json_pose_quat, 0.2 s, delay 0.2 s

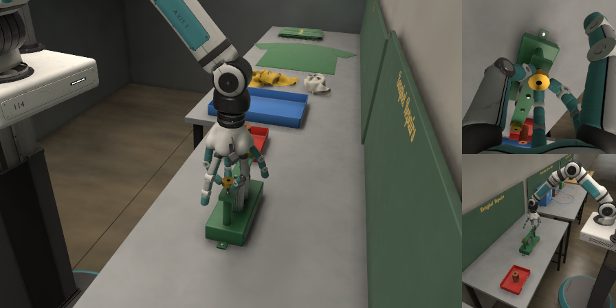R 619 95 173, 0 0 -100, -89 45 0, 26, tips 0 -21 146, 89 -29 145, 12 17 146, -12 17 146, -89 -29 145. Base. Camera 909 -592 676, -33 80 -50, 92 40 3
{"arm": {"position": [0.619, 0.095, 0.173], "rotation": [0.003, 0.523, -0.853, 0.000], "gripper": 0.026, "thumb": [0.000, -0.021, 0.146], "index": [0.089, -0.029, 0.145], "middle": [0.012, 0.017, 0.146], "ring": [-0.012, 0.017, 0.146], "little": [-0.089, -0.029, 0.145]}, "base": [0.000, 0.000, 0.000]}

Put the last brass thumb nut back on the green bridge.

{"arm": {"position": [0.620, 0.096, 0.167], "rotation": [0.003, 0.522, -0.853, -0.001], "gripper": 0.011, "thumb": [0.000, -0.009, 0.140], "index": [0.090, -0.029, 0.145], "middle": [0.007, 0.009, 0.141], "ring": [-0.006, 0.008, 0.141]}}
